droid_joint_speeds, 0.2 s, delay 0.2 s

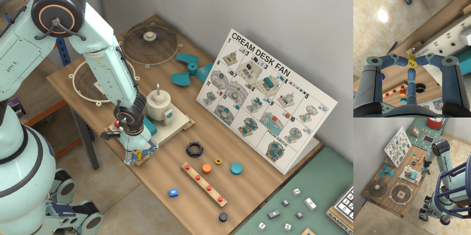R joints 38 32 129 22 13 -80, 270 -234 57, 1 -1 -100, 93 36 1, 21, tips 0 -18 132, 17 9 133, -17 8 133. Torso joints 278. Base. Camera -75 -794 1168, 39 43 -81, 74 -67 0

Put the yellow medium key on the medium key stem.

[-0.46, -0.11, 0.13, -0.08, -0.08, 1.21, 0.96, 0.000, 0.000, 0.000, 0.000, 0.000, 0.000, 0.000, 0.000, 0.000, 0.000, 0.000, 0.000, 0.00]
